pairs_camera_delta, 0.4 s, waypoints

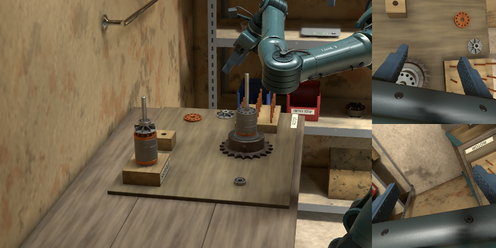R 481 -401 1985, 2 93 38, -45 35 -82, 110. L 135 -170 1781, -48 68 55, 45 -35 82, 74. Base. Camera 1579, -2 -93 -38

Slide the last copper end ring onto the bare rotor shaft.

R: position x=+0 y=+0 z=+0 | L: position x=-63 y=-25 z=+101 rotation rx=-0.4 ry=-13.6 rz=-5.5
